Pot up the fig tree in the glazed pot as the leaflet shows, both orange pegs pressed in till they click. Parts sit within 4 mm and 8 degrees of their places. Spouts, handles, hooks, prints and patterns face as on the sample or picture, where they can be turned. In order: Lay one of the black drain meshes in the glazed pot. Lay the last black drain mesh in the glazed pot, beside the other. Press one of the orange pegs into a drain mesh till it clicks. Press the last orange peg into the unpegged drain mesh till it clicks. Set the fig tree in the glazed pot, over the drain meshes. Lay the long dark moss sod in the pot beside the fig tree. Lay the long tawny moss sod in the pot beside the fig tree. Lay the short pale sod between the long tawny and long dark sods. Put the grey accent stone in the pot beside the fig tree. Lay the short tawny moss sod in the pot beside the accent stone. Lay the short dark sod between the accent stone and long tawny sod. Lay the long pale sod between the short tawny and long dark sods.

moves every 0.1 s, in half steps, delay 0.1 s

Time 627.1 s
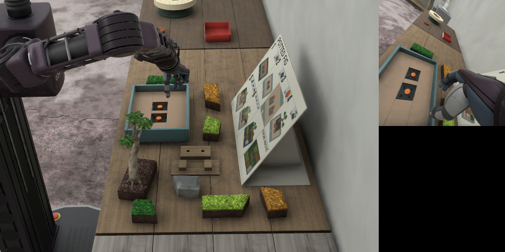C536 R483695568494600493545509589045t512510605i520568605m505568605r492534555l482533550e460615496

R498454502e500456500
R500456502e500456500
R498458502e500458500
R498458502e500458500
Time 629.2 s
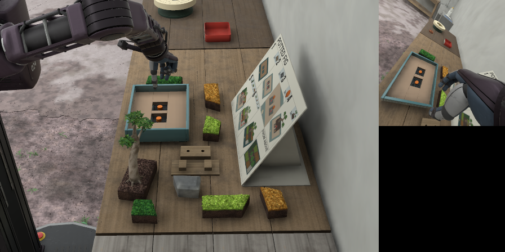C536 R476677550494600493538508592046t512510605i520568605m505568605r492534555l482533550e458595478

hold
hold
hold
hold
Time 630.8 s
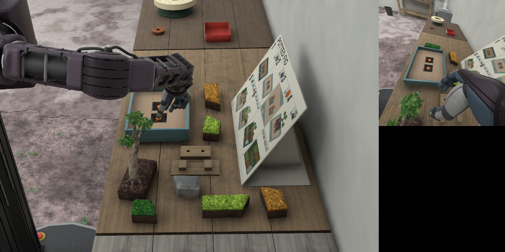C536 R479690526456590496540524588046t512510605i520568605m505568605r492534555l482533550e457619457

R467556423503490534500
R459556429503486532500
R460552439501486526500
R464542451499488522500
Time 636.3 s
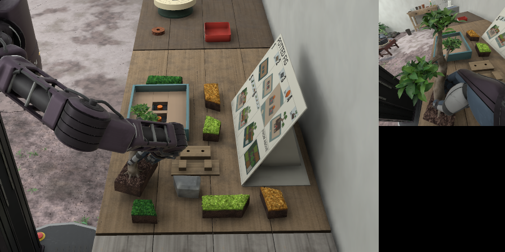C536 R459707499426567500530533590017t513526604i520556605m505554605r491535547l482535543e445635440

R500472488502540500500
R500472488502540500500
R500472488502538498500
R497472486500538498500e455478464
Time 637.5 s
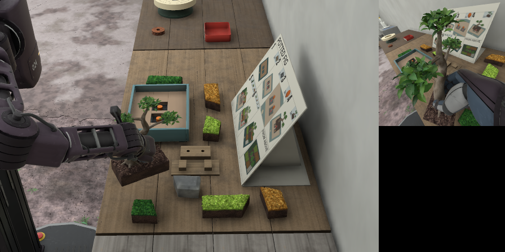C536 R459692493449568553585532542017t513526604i520556605m505554605r491535547l482535543e417626420

R498492500
hold
hold
hold
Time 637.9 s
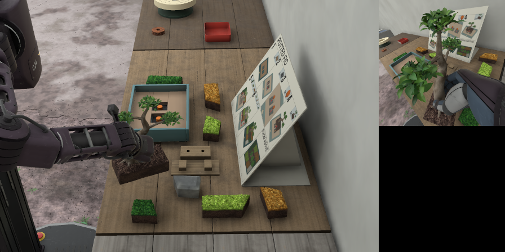C536 R459691492452567557588531537017t513526604i520556605m505554605r491535547l482535543e415626419

B500502499
B499506498
R498498502498500498500 B497512496
R498496504 B494518494
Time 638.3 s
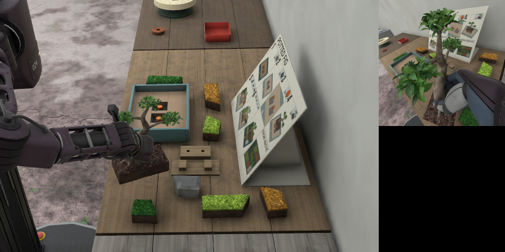C536 R459691493452567557588531537017t513526604i520556605m505554605r491535547l482535543e414626420

B493524491
B492530489
B491536488
B489541486
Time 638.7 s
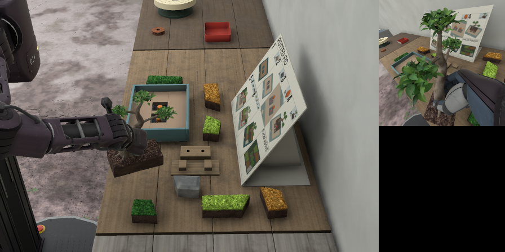C536 R454691501454568557589531534017t513526604i520556605m505554605r491535547l482535543e408626429

B488546484
B487550482
B485555480
B484559479
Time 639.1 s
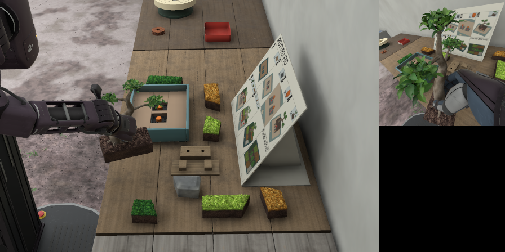C536 R448691514456568559590531531017t513526604i520556605m505554605r491535547l482535543e396626446

B484562479
B484564478
B483566477
B483568476
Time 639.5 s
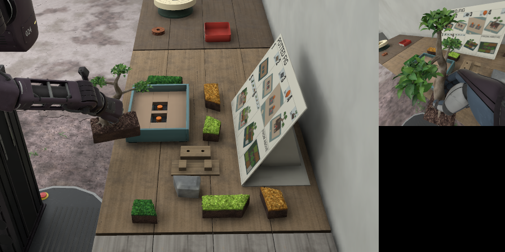C536 R436691538461568562592531524017t513526604i520556605m505554605r491535547l482535543e382626471

B482569475
B482570475
B482569476
B483568476
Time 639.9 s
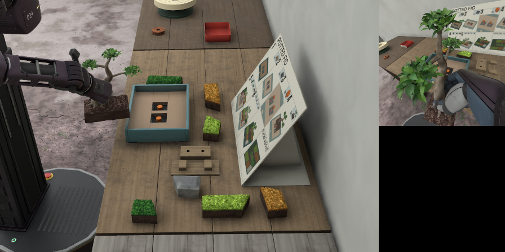C536 R428691559465568565593531518017t513526604i520556605m505554605r491535547l482535543e367626500

B483568476
B483565477
B483563478
B484561479
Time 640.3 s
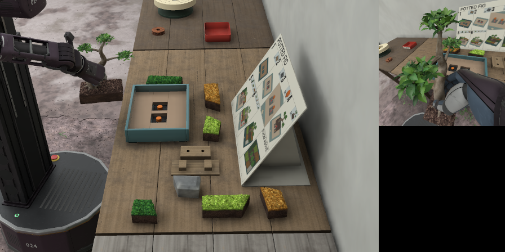C536 R419691587470568567594531510017t513526604i520556605m505554605r491535547l482535543e355626529

Rt501517494i498489496r500501500 B485557480
B487553481
B488549482
B488544484
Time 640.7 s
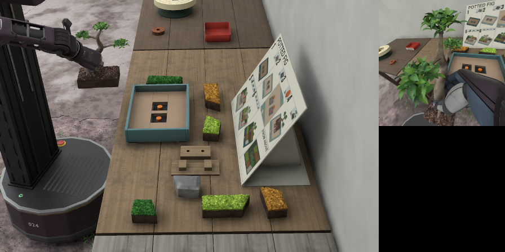C536 R414691609475568569595531504017t513526604i519555605m505554605r492536547l482535543e347626555

B489539487
B491533489
B493528490
B494522492
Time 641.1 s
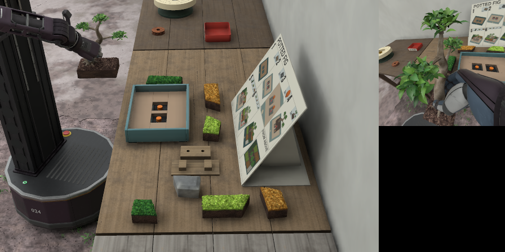C536 R412691624478568570595531500017t513526604i519555605m505554605r492536547l482535543e342626573

B495516494
B497510496
hold
hold
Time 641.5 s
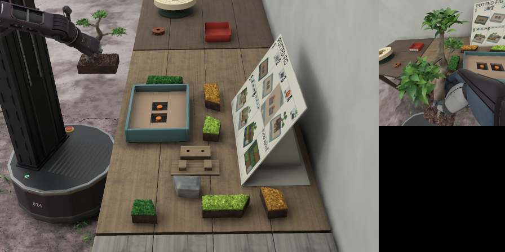C536 R411691631479568571595531498017t513526604i519555605m505554605r492536547l482535543e340626581

hold
R506498498500504500500
R514496495500510500500
R526498487500518498500
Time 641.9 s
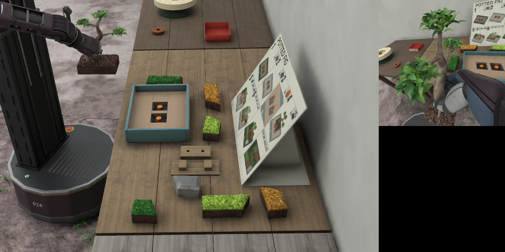C536 R411692630480567571595532497017t513526604i519555605m505554605r492536547l482535543e340626581

R537498479500524498500
R547500470500532500500
R553500466500538500500
R557502466500540500500
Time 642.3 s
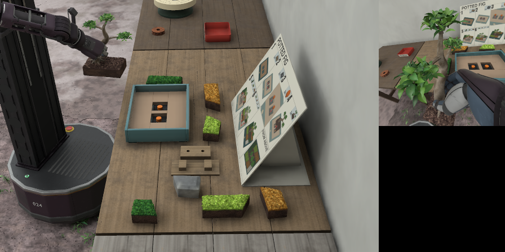C536 R418692626491567573593532482017t513526604i519555605m505554605r492536547l482535543e342626581

R559500466500540500500e526498501
R559500466498540500500
R559500464498542500500
R559500464500542498500
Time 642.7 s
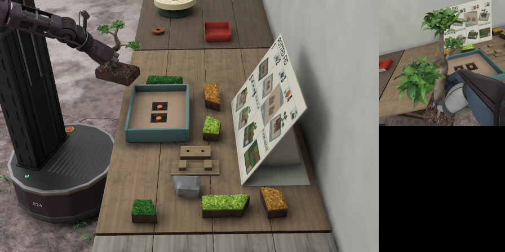C536 R431693618511567573584533458016t513526604i519555605m505554605r492536547l482535543e348625581

R557500466500542498500t500516495m500489495
R557500466500542500500e524526505
R555500466500542500500
R553502466500542500500
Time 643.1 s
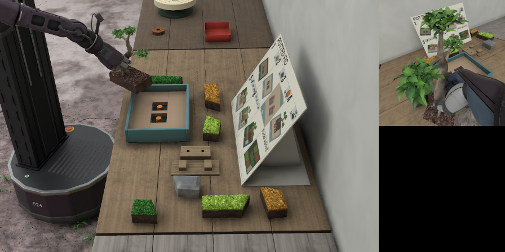C536 R443694610531567567569533436017t512525604i519555605m505554605r492536547l482535543e355627582

R549504468500542498500
R545504470500542498500
R541506470500542498500
R539506470498542500500
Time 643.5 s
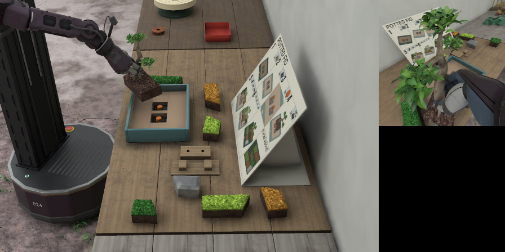C536 R454695603549567557548533419017t512525604i519555604m505554605r492536547l482535543e361633583

R537506471498542500500
R539506472498542498500e547516516
R537506475500540498500
R533504477500536498500
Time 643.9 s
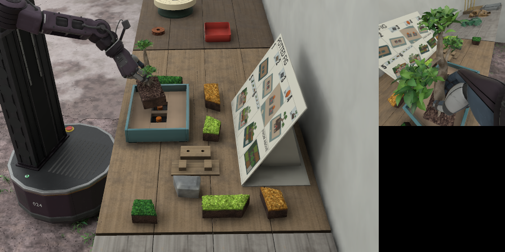C536 R463698596563567540523533409017t512525604i519555604m505554605r492536547l482535543e369637586

R527504481498532500500
R518502487498522500500
R510498494498514500500
R504496498
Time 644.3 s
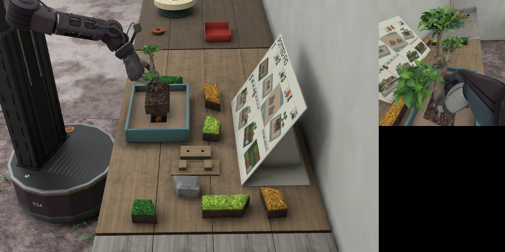C536 R469699591570567526503533406017t512525604i519555604m505554605r492536547l482535543e376640590

hold
R498496502
hold
hold
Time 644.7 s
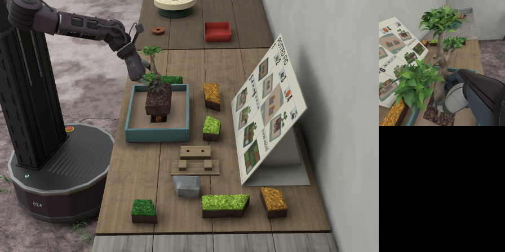C536 R470699591571567524500533406017t512525604i519555604m505554605r492536547l482535543e377640590

hold
hold
R496494504
hold
Rt501517494i500490497
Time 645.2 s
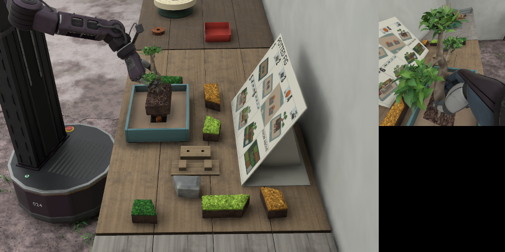C536 R470700591571567524500533406017t512525604i519555604m505554605r492536547l482535543e377640590

hold
hold
R498500502
R498504502498500502500
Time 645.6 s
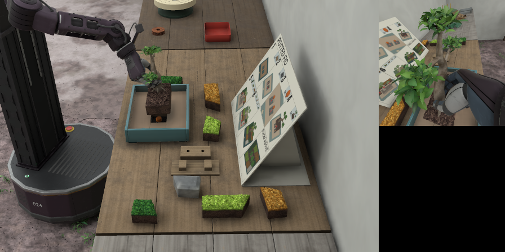C536 R470699591571567524500533406016t512525604i520555605m506554605r492536547l482535543e377640590

R498512502
R498516500498498504500
R496520500
R496520502500498502500
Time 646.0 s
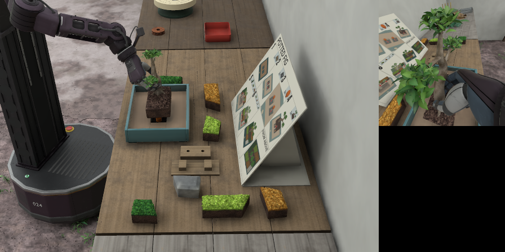C536 R470703590569568524500533406016t512525604i520555605m506554605r492536547l482535543e378641591

R496518502
R498512502
R498506502498500500500
R498504502
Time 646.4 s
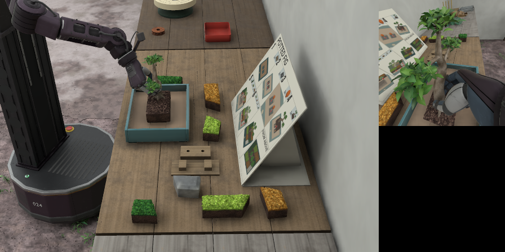C536 R470707590568569525501533406016t513525604i520555605m506554605r492536547l482535543e378643592

hold
hold
hold
hold
hold
R498496502
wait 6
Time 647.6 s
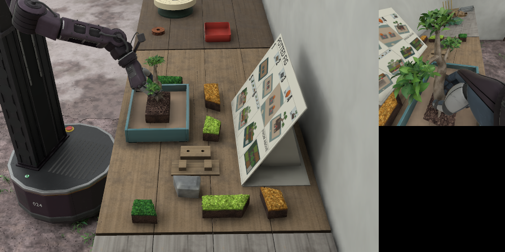C536 R470708590568569524500533406016t514525604i520555605m506554605r492536547l482535543e379644592

hold
R498498504500500500500t500512497i499493498m499492497
Rt500503499i500498499m500498499
Rt500499500i500501500m500501500
Rt500497500i500503500m500504500
Rt500494500i500505500m500506500
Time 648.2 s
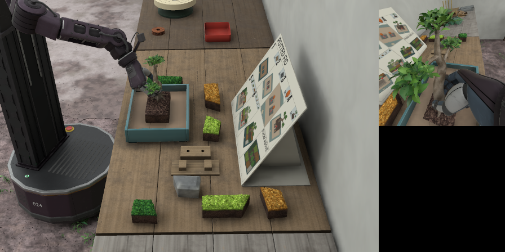C536 R470707590568569525500533406019t514524604i521557605m505555605r492536547l482535543e379644592

Rt499491500i500508500m500508500r500499504l500499503
Ri499505500m500505500r500499503
Rt499497500i499501500r500498506l500498505
R498498502r500499504
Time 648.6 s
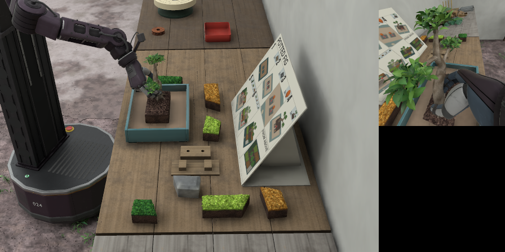C536 R470707590568569525500533406035t513516604i520564605m505563605r492535550l482534546e379644592

R496496502r500499504l501499503
R490494500500500498500
R484486499l501500501
R476478495500502496500r500500501l500500501
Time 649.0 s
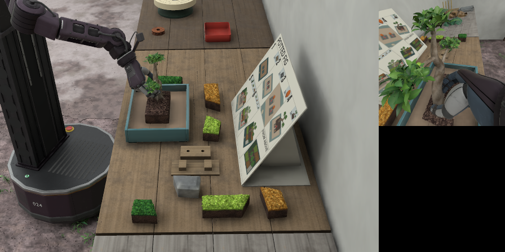C536 R469707590569568525501533406034t513516604i520562605m505563605r492533555l482533549e378644591

R472470495
R472472495500502496500
R478476495
R484482497
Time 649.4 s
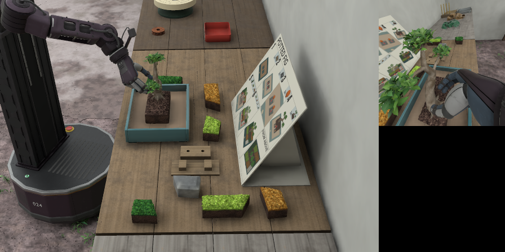C536 R463702589570567524500533406034t513516604i520562605m505563605r492534555l482533550e372641588

hold
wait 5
R500500502
hold
hold
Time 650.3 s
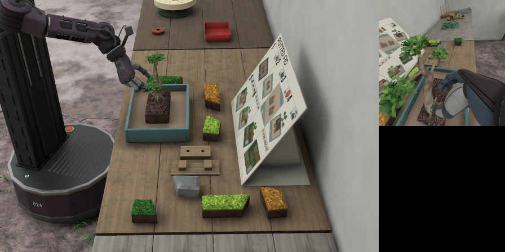C536 R462700588571567524500533406034t513516604i520562605m505563605r492534555l482533550e370640587

hold
Rt500499500i500502501m500499500
Rt500493501i499509502m499491495
Rt500483501i496518501m499479481
Rt500477499i494522498m500476465
Rt500480498i495518497m500484467
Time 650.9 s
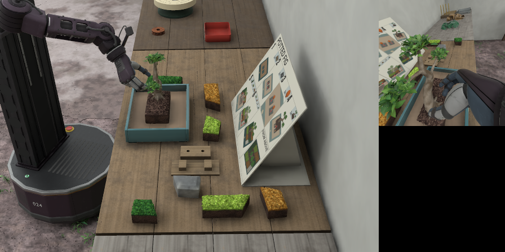C536 R462700588571567524500533406043t513505606i518576607m505547593r492534555l482533550e370640587

hold
Ri498503499
Ri499500500m500500496
Rt500501500i499499500m500500497
R498498506498496502500t500508501i500492501
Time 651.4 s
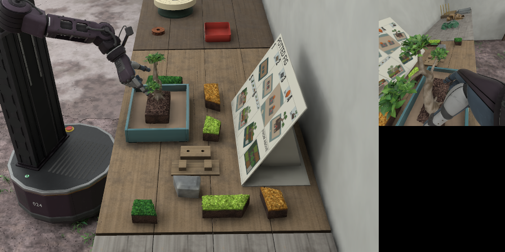C536 R462700588571567524500533406060t513490603i513589604m505536564r492534555l482533550e370640587

R494500510498492504500t500509502i500491502m500500498r500500499l500500499
R489500522496482508500t500508501i500493501m500500499r500501500l501500500
R485502535495470514500t500509501i500491501
R480504547491460520500t500517501i500483501m500500498r500500498l500501498
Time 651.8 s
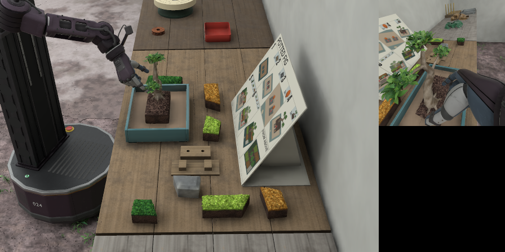C536 R461701590567569527505532405048t513498605i513580606m505536562r492534555l482533550e369640587

R476508557487450525500t500503500i500496500m501500500r500499500l500501500e502476496
R474508563483446525500t500495499i500506499m500500501r500500501l500500501e508474498
R472508565481444525500l500500501
R473508567479446523500
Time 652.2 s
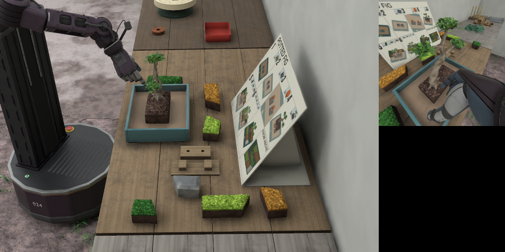C536 R455703602541582539534526410040t513503605i513575606m505536562r492534555l482533550e370636586

R476506565479446521500
R482506557477446521500
R490504548475444519500
R500504540475444517500e535478513
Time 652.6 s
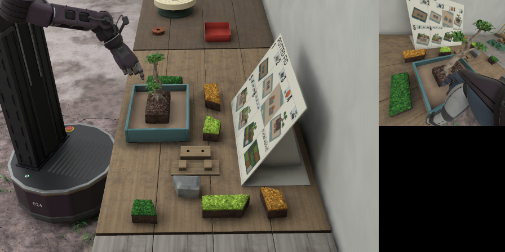C536 R451705613517591537559521422045t513500604i513579605m505536563r492534556l482533550e373633587

R507502532475444515500
R513500526472444511500
R515500523470444509500
R515502521470444505500
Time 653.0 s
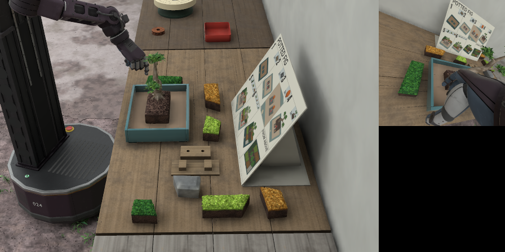C536 R451706620493598519586515451045t513499604i513579605m505536563r492534556l482533550e381629590

R515500521472444503500e533484519
R513502524470444501500
R513500524470446499500
R511502522470446495500
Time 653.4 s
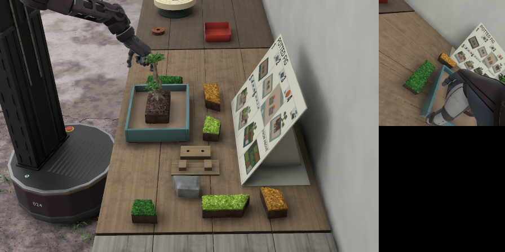C536 R454706623489599494598510485045t513499604i513579605m505536563r492534556l482533550e388627594

R509502522472446493500
R509502522474446491500e510494508
R509502522473446487500e510496508
R509502522473446485500
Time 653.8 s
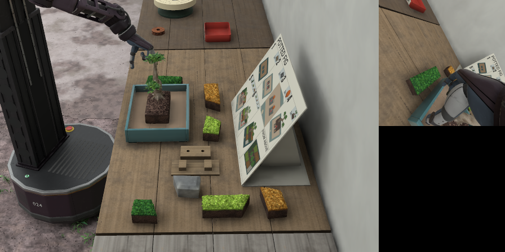C536 R457707626500596472598506521045t513499604i513579605m505536563r492534556l482533550e391626596

R509504520475446483500
R511508518477448481500
R511514516477448481500
R515518513479446479500
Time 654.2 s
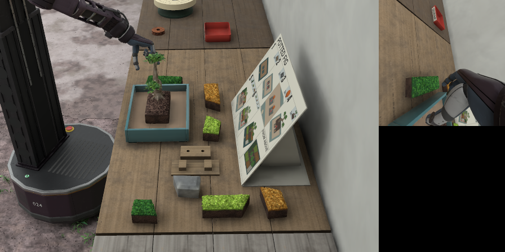C536 R460708629524589460583502555045t513499604i513579605m505536563r492534556l482533550e391627597

R518524511479446479500
R520528509481446477500
R520530509483446475500
R520530509487446472500
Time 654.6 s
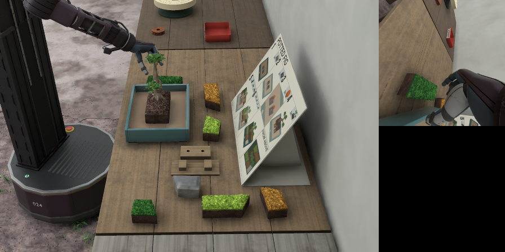C536 R465713631552577463557501582045t513499604i513579605m505536563r492534556l482533550e389634596

R522530507489446470500
R520528505491450472500
R518526501493456476500
R512520500495466482500
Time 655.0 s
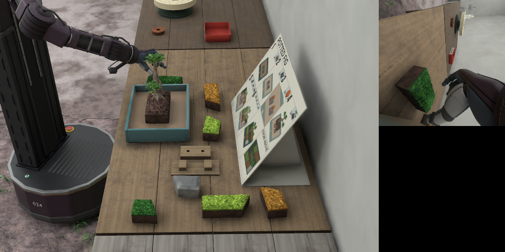C536 R470718633575563481524500597045t513499604i513579605m505536563r492534556l482533550e382651596

R508514502497478486500
R504504504500488492500
R502500504500494496500
hold
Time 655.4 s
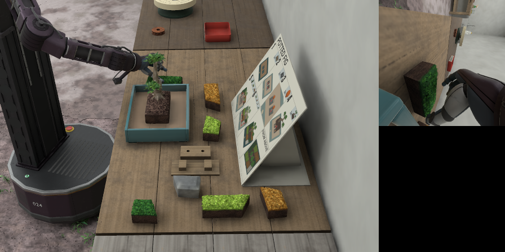C536 R472721633582557491511500599045t513499604i513579605m505536563r492534556l482533550e378662600

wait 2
R498502502
R498506502
R498514504
R496518504
